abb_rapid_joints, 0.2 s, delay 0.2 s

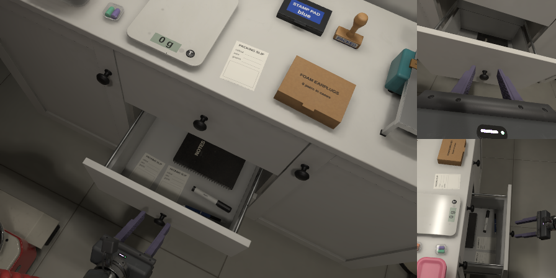R joints -11 87 66 -97 -50 -152, 645 333 494, 6 78 -62, 99 0 10, 60. Camera 747 203 1367, -8 42 -90, 90 43 12
MoveAbsJ [-11.1,86.6,66.3,-97.0,-49.7,-152.2], vmax, fine, tool0;
g_MoveTo 59.6;

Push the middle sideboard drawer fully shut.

MoveAbsJ [-12.6,87.6,64.7,-96.2,-49.0,-151.4], vmax, fine, tool0;
